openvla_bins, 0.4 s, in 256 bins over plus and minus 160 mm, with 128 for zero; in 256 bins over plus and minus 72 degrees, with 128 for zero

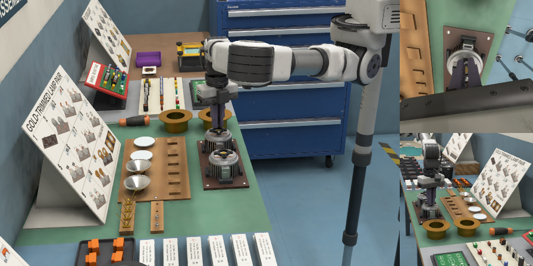R 52 -30 1571, 2 90 43, 90 -20 38, 8. Base. Camera 741, -2 -90 -43

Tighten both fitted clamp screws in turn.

128 121 124 128 129 127 53 128 128 128
